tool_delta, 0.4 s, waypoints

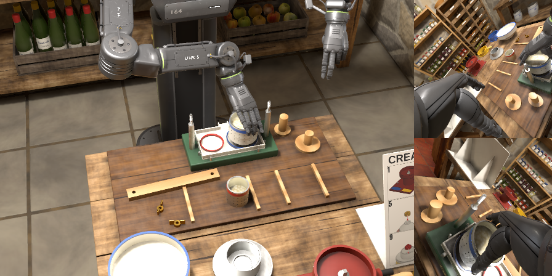R 107 1144 1186, 1 100 1, 54 0 -84, 81, tips 2 -2 104, 20 104 97, 1 93 104, -15 90 100, -25 99 77. L 323 992 1243, -1 100 0, 13 0 99, 80, tips 13 8 104, 20 -83 106, 5 -87 105, -9 -34 55, -18 -33 50. Base. Camera 1258, 0 72 70, 100 0 0

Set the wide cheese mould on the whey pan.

R499500507499503501492t499519502i500502499m501489502r501488502l501500500 L500500500t500501500i500497499m500500500r500500499l500500500 B500500500
